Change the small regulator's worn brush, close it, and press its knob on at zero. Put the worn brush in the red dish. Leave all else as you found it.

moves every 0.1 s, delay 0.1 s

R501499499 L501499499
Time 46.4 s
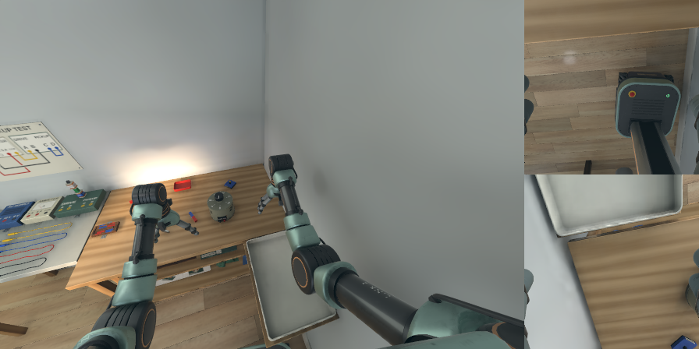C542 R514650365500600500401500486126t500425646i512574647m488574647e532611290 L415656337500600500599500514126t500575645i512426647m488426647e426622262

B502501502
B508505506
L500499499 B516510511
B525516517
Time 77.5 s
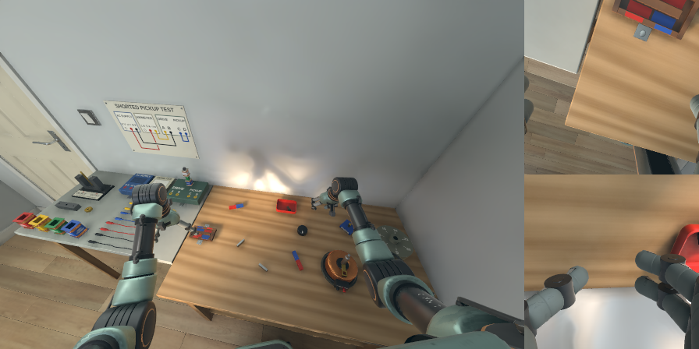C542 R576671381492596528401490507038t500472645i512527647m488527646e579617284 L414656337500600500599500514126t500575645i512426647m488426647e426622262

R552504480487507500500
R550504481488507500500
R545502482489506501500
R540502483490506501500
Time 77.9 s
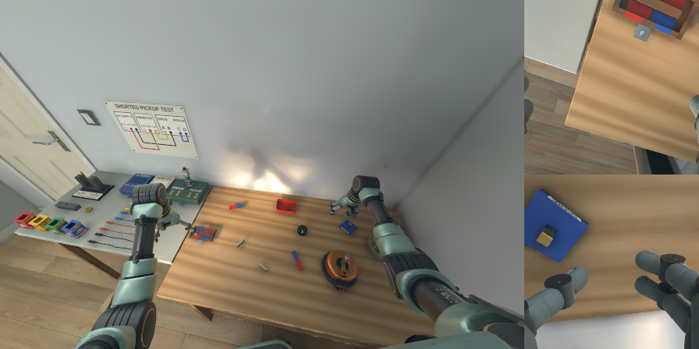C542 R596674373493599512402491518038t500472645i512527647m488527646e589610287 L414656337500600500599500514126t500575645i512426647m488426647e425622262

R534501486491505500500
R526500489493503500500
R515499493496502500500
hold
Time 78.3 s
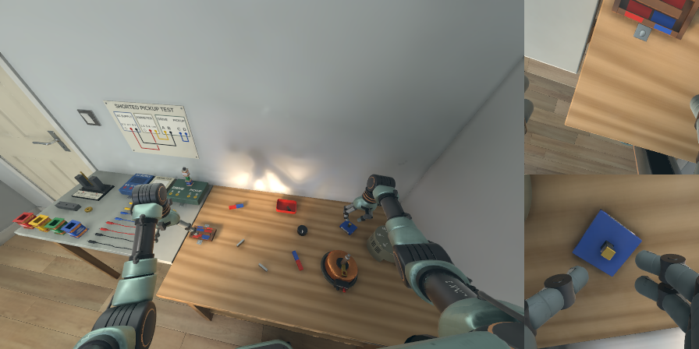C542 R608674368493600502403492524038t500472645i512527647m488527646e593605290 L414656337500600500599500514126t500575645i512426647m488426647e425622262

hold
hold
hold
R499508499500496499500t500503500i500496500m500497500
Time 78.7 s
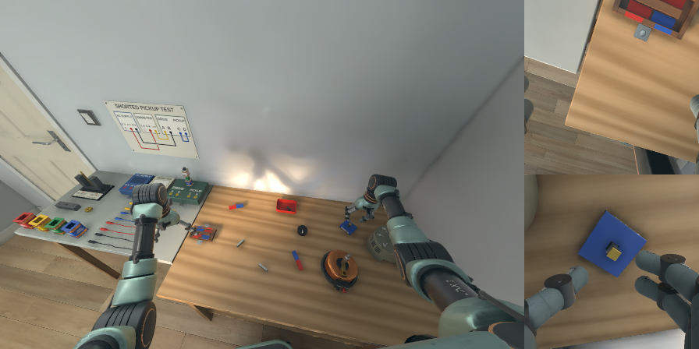C542 R608674368493600502403493525038t500472645i512527647m488527646e593605290 L414656337500600500599500514126t500575645i512426647m488426647e426622262

R498517499500492499500t500504501i500495500m500496501
R497522499500492500500i500495500
R498520499500494500500t500504500i500495500m500496500
R499517498t500506500i500495500m500494500
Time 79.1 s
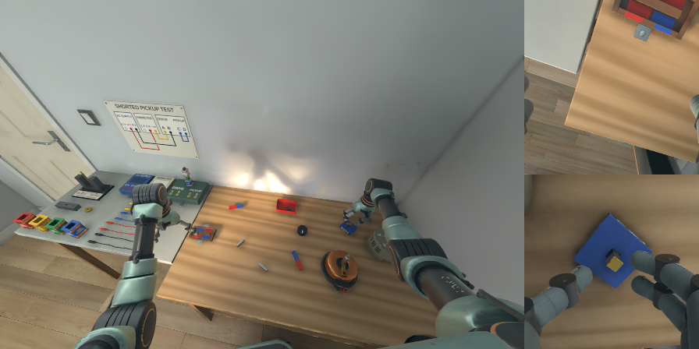C542 R607683368493600501401493515029t500476646i512522647m488523647e589604293 L414656337500600500599500514126t500575645i512426647m488426647e426622262

R500510499t500506500i500495500m500494500
R500504498t500505500i500495500m500495500
R499500499t500505500i500495500m500495500
R499499498t500505500i500495500m500494500
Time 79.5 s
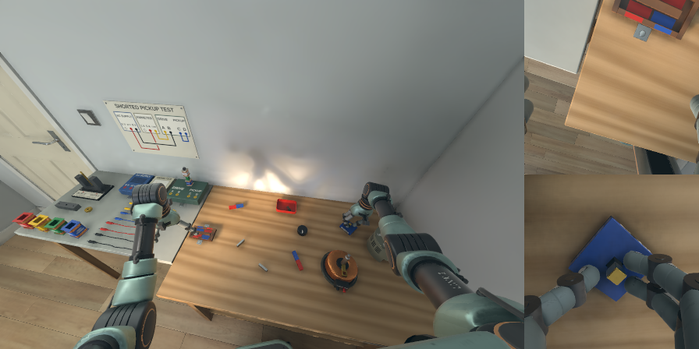C542 R608686368493600501401493514017t500483646i512516647m488517647e588603295 L414656337500600500599500514126t500575645i512426647m488426647e426622262

Rt500505500i500495500
Rt500505500i500495500m500494500
Rt500505500i500495500m500494500
Rt500505500i500495500m500494500
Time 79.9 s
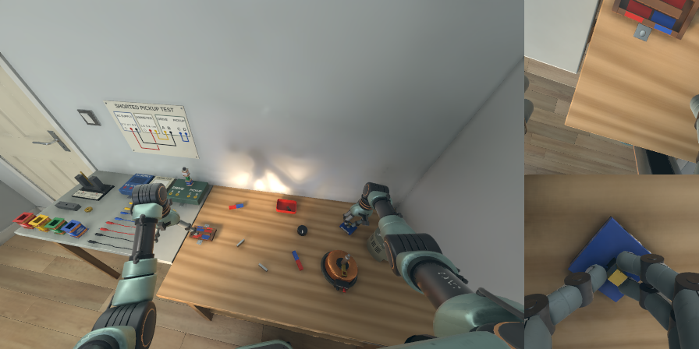C542 R607686368493600501401493514006t500488646i512512647m488511647e588603295 L414656337500600500599500514126t500575645i512426647m488426647e426622262

R499496498t500502499i500499499m500499499
R500486498t500505497i500497498m500497498
R500473499t500508496i500494497m500495497
R500459499m500494497
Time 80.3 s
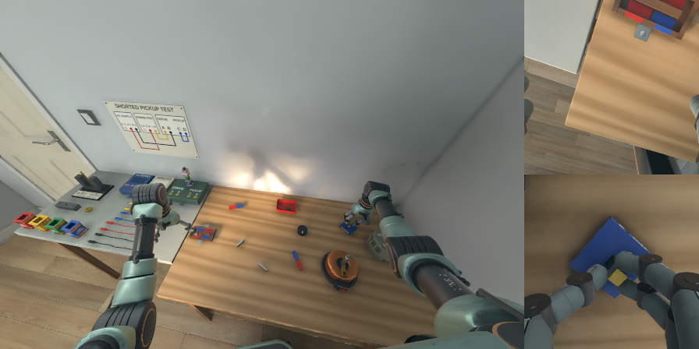C542 R607681368493600501401493514004t500489645i512511647m488510647e590605292 L414656337500600500599500514126t500575645i512426647m488426647e426622262

R498451496500499500500
R493451487500496500500
R488456476500493500500m500495498
R482463465500489500500
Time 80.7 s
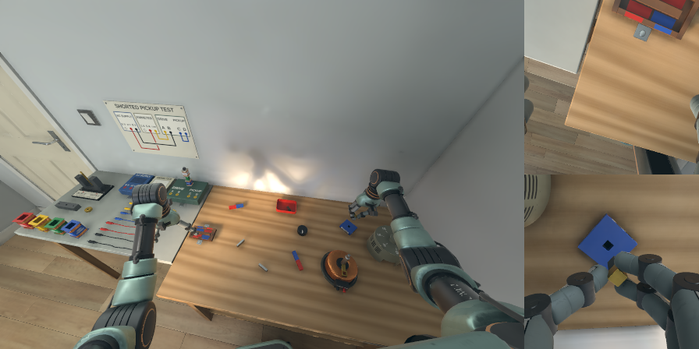C542 R605662364494600501401494509004t500489645i512511646m488510646e597607284 L414656337500600500599500514126t500575645i512426647m488426647e426622262

R478468459500487500500
R476474455499486501500
R475478452499485501500
R474482450499484501500
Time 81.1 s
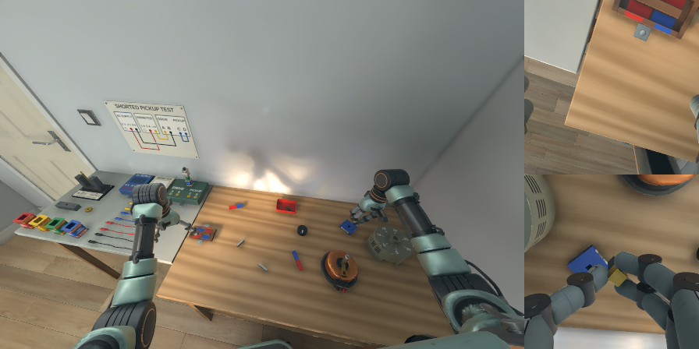C542 R596651346494600500401494490004t500489645i512511646m488510646e609607268 L414656337500600500599500514126t500575645i512426647m488426647e425622262

R473485449499483501500
R472489449499483501500
R473493450499484501500
R476499455500486501500
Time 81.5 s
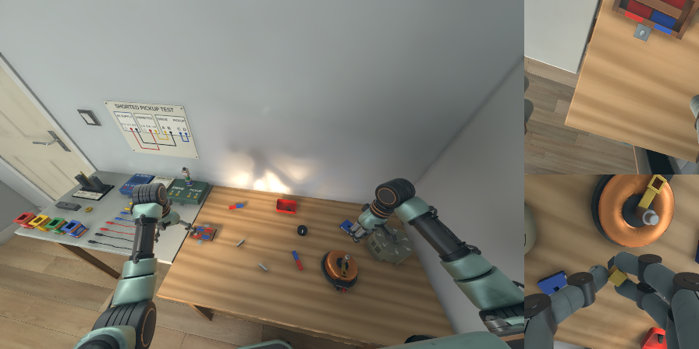C542 R585647326494600498406494467004t500489645i512511646m488510646e620599255 L414656337500600500599500514126t500575645i512426647m488426647e425622263

R478505459500487501500
R482513466499489501500
R487520475499492500500
R492527485500496500500
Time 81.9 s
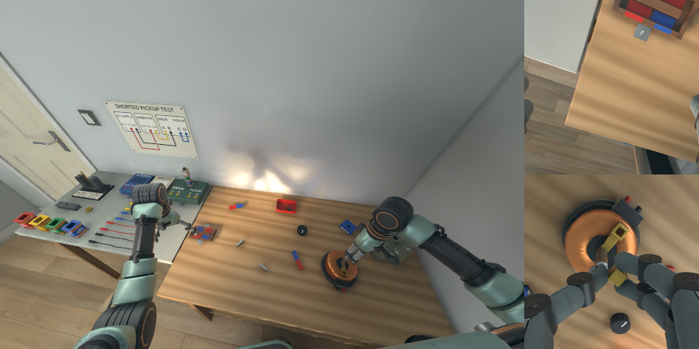C542 R577652312495600497412494452004t500489645i512511646m488510646e623597247 L414656338500600500599500514126t500575645i512426647m488426647e425622263

R496531493500498500500
R499531497
R500525499
R500515499
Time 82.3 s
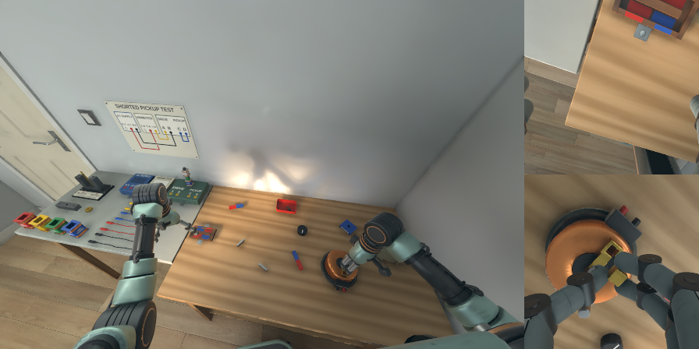C542 R576664310494600496413493451004t500489645i512511646m488510646e615608241 L414656338500600500599500514126t500575645i512426647m488426647e426622263

R500505499
hold
hold
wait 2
R500501500498501500500
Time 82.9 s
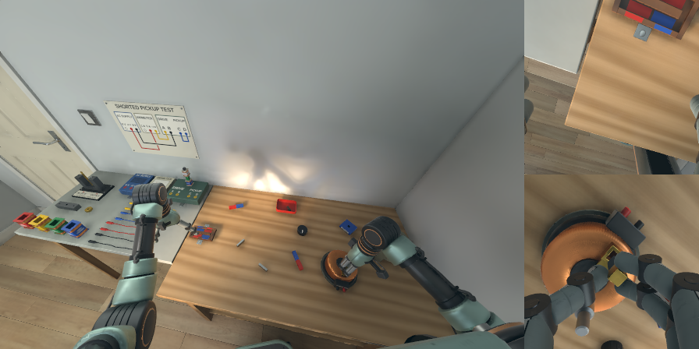C542 R576666310495600497413494451004t500489645i512511646m488510646e613609240 L414656338500600500599500514126t500575645i512426647m488426647e425622263

R500503500496501500500
R500504500
R500504499
R500504499
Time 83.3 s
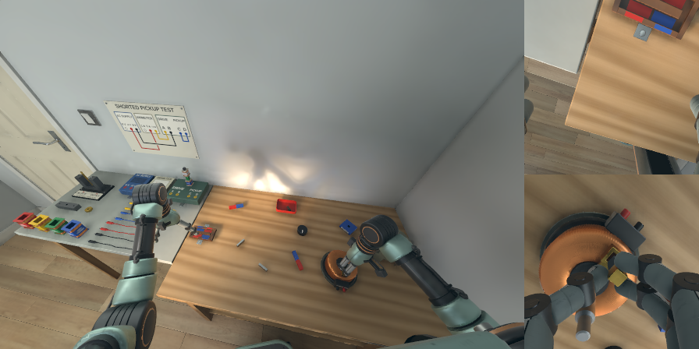C542 R577667311494600493413492452004t500489645i512511646m488510646e610612241 L414656338500600500599500514126t500575645i512426647m488426647e426622263

R500504498
hold
hold
hold
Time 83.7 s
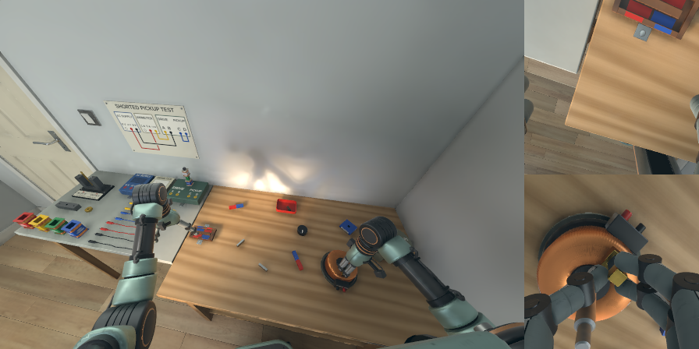C542 R577669311494600493413492452004t500489645i512511646m488510646e610613241 L414656338500600500599500514126t500575645i512426647m488426647e426622263

R499502499
R499504499
R500505499
R500504499
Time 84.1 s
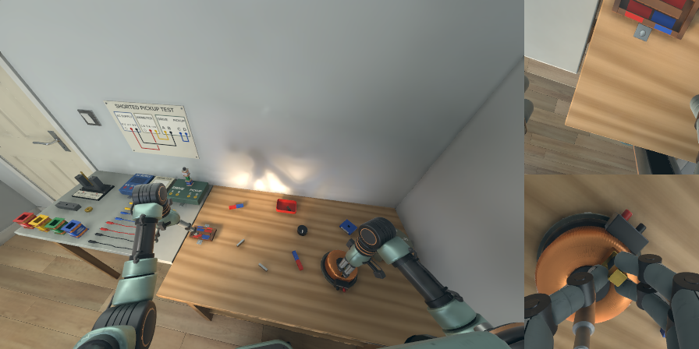C542 R576670311495600493413492452004t500489645i512511646m488510646e608614240 L414656338500600500599500514126t500575645i512426647m488426647e426622263

R500503499
hold
hold
hold
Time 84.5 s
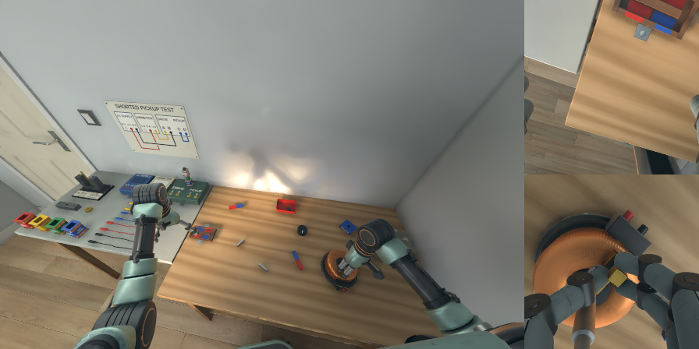C542 R577671311494600493413492452004t500489645i512511646m488510646e608614240 L414656338500600500599500514126t500575645i512426647m488426647e426622263

Rt500504499i500497499m500498500
R500498499t500501500i500499500m500499500
Rt500498500i500502500m500501500
Rt500497500i500503500m500503500
R499498499t500496499i500504499m500504499
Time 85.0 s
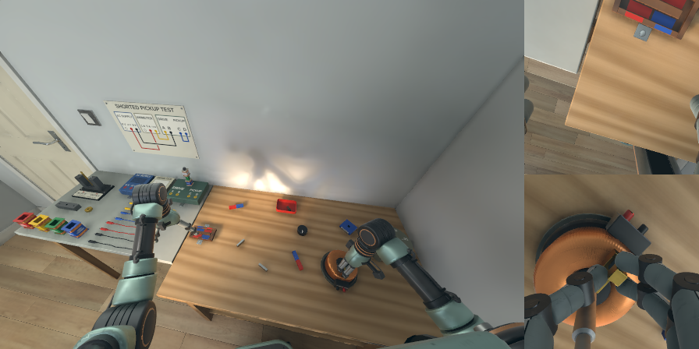C542 R577671311495600493413492452007t500488646i512512647m488511647e608614240 L414656338500600500599500514126t500575645i512426647m488426647e426622263

R499496499t500492500i500508500m500509500
R499488499t500485500i500515500m500516500
R501479499t500478500i500522500m500522500
R507474503t500479500i500521500m500521500
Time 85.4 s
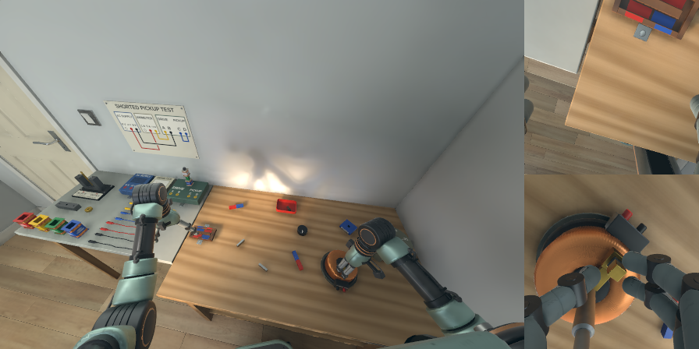C542 R576668311494600493413492452028t500477646i512522647m488522647e611612241 L414656338500600500599500514126t500575645i512426647m488426647e426622263

R514474508
R521475512500500499500
R525478515501500499500
R529481517
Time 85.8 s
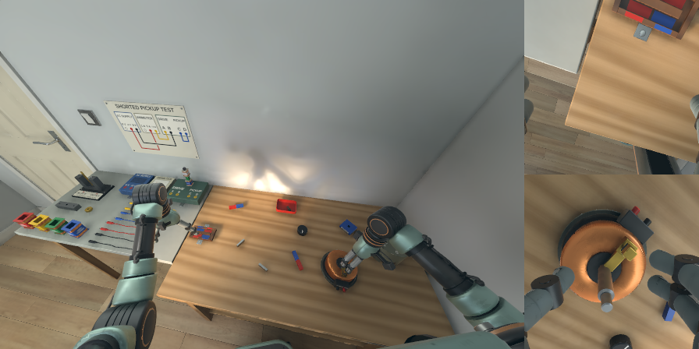C542 R584657315496600494413493452063t500459646i512540647m488539647e622599248 L414656338500600500599500514126t500575645i512426647m488426647e425622263

R534485519502500499500
R537490519
R538494519502500499500
R538497519
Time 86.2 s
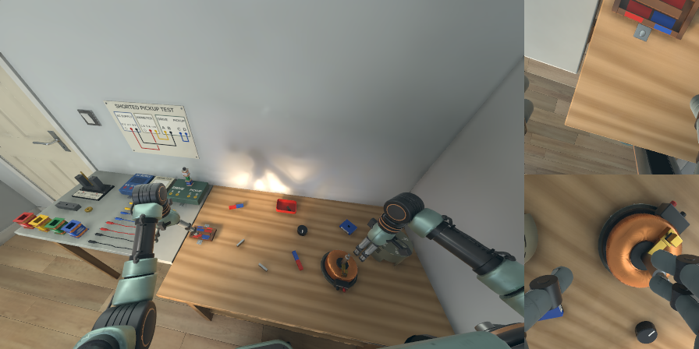C542 R599653324496600496413495452064t500459646i512540647m488539647e629585252 L414656338500600500599500514126t500575645i512426647m488426647e425622263

R539499519502500499500
R541501519
R540503517502499498500
R539504515
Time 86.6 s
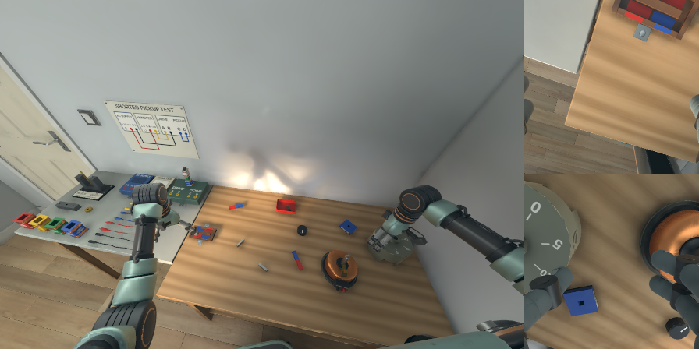C542 R616653332497600497413496451064t500459646i512540647m488539647e629585255 L414656338500600500599500514126t500575645i512426647m488426647e425622263

R537503514502500498500
R535503513
R530503511
R525502509501499499500
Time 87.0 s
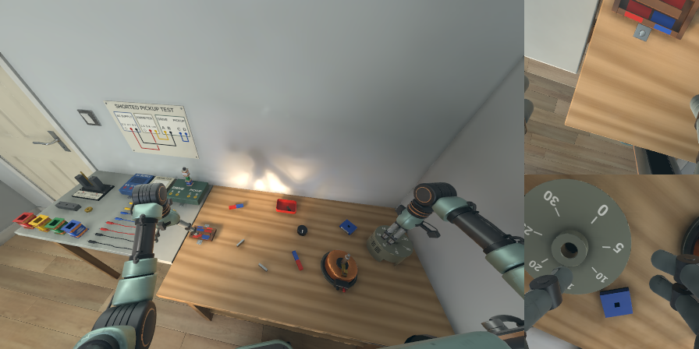C542 R629655338498600499413498451064t500459646i512540647m488540647e626589259 L414656337500600500599500514126t500575645i512426647m488426647e425622263

R520501507
R512500503
R504500500501500499500
hold
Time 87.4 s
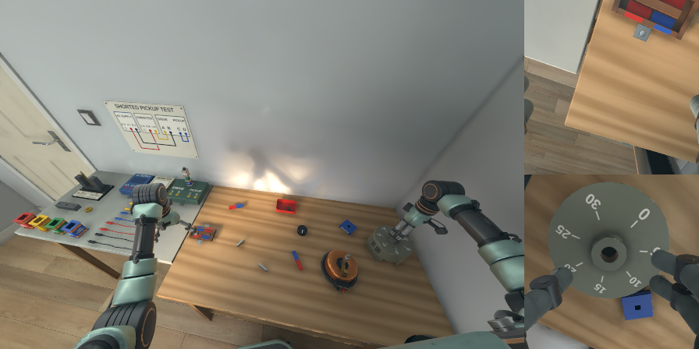C542 R636656340499600499413499451064t500459646i512540647m488540647e624591262 L414656337500600500599500514126t500575645i512426647m488426647e425622262

hold
hold
hold
R498498499
hold
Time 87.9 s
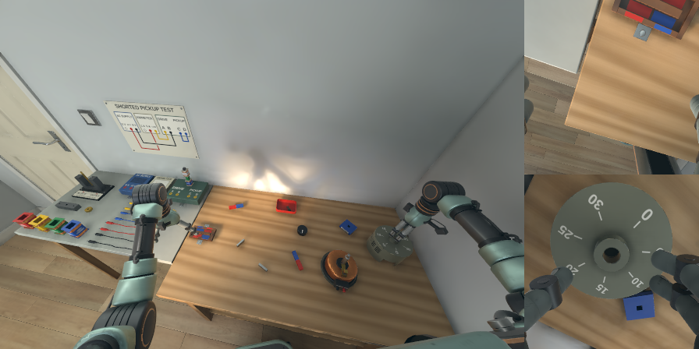C542 R636656340500600500413500450064t500459646i512540647m488540647e624590262 L414656337500600500599500514126t500575645i512426647m488426647e425622263

hold
hold
R500505498500501500500t500505500i500495500m500495500
R501511499
R501516499500501499500t500505500i500495500m500495500
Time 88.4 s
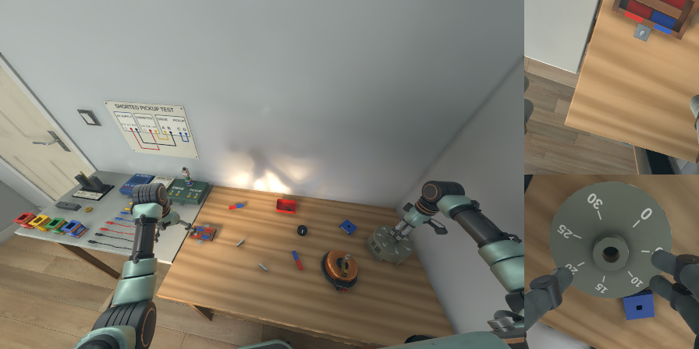C542 R636658340499600500413499451060t500461646i512538647m488538647e623592262 L414656337500600500599500514126t500575645i512426647m488426647e425622263

R500516499500501499500t500505500i500495500m500495500
R500516499t500505500i500495500m500495500
R500513499t500505500i500495500m500495500
R499510499t500505500i500495500m500495500
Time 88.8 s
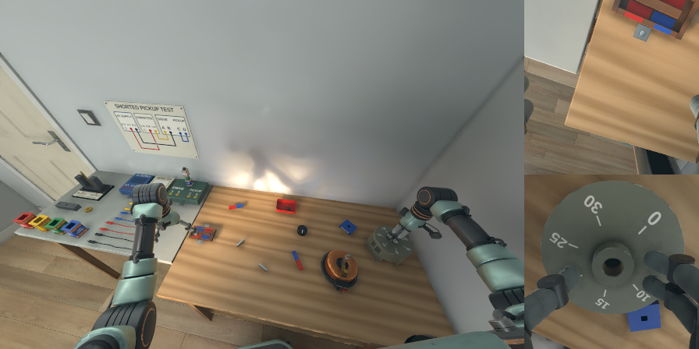C542 R637665341500600500412500452048t500467646i512532647m488532647e620596263 L414656337500600500599500514126t500575645i512426647m488426647e425622263

R499506498t500505500i500495500m500495500
Rt500506500i500495500m500495500
Rt500506500i500495500m500495500
R499499499t500506500i500495500m500495500
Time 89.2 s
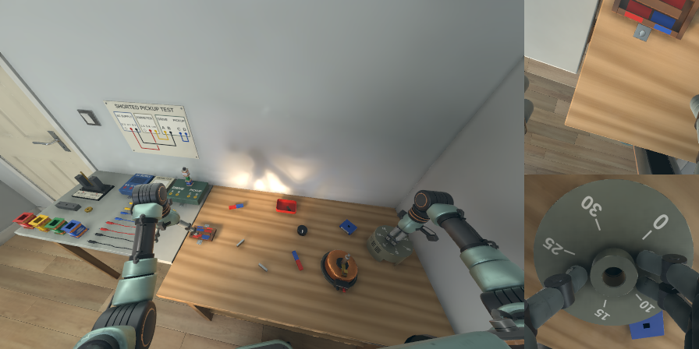C542 R637668340500600500412500452037t500473646i512527647m488527647e619597263 L414656337500600500599500514126t500575645i512426647m488426647e425622263

Rt500503500i500495500m500495500
Rt500506498i500496499m500496499
Rt500518493i500487496m500487496
Rt500529487i500479492m500479492
R499496499t500532485i500476491m500476491
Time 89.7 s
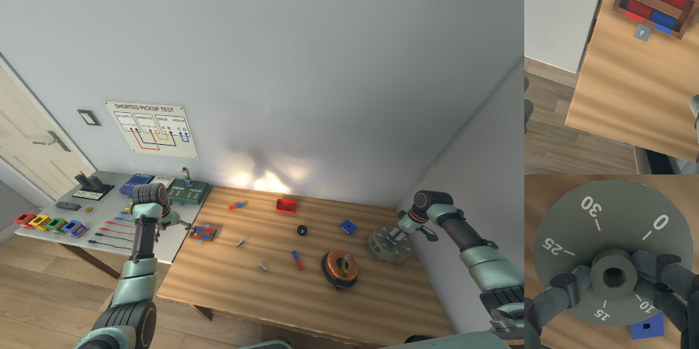C542 R637668341500600500412500452030t500477645i512524646m488524646e619598263 L414656337500600500599500514126t500575645i512426647m488426647e425622263

R499485499t500531485i500476491m500476491
R496471499
R486458499i500475491
R472452499
